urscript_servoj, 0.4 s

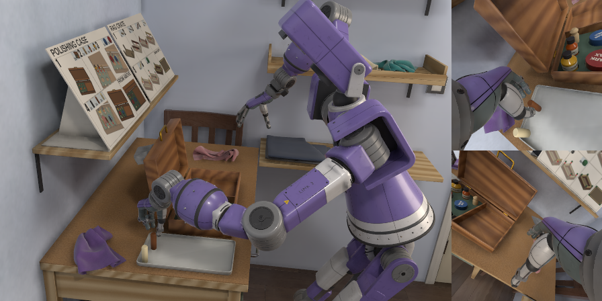R joints 25 146 -57 129 69 15 49, 310 -454 232, 0 0 -100, 100 0 0, 96, tips 15 -12 123, 21 106 124, 4 106 125, -13 107 122. L joints 75 29 -53 76 64 -60 -16, 602 94 77, 0 0 -100, -67 74 0, 32, tips 15 -23 124, 24 -70 125, 6 -70 125, -10 -40 66. Torso joints 455. Base. Camera 367 1209 826, 3 -92 -39, -100 -5 5
servoj([0.4301, 2.5529, -0.9948, 2.2457, 1.2055, 0.2624, 0.8632]) # right
rq_move(0) # right
set_thumb([0.015, -0.012, 0.123]) # right
set_index([0.021, 0.106, 0.124]) # right
set_middle([0.004, 0.106, 0.125]) # right
set_ring([-0.013, 0.107, 0.122]) # right
servoj([1.3149, 0.5110, -0.9283, 1.3284, 1.1218, -1.0428, -0.2739]) # left
rq_move(170) # left
set_thumb([0.015, -0.023, 0.124]) # left
set_index([0.024, -0.070, 0.125]) # left
set_middle([0.006, -0.070, 0.125]) # left
set_ring([-0.010, -0.040, 0.066]) # left
set_torso([0.455])
set_base([0.000, 0.000, 0.0000])

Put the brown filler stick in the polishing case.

servoj([1.2890, 0.4963, -0.9325, 1.2899, 1.1147, -1.0027, -0.3069]) # left
set_thumb([0.015, -0.024, 0.124]) # left
set_index([0.024, -0.071, 0.125]) # left
set_middle([0.006, -0.069, 0.125]) # left
set_base([0.000, 0.000, -0.0004])
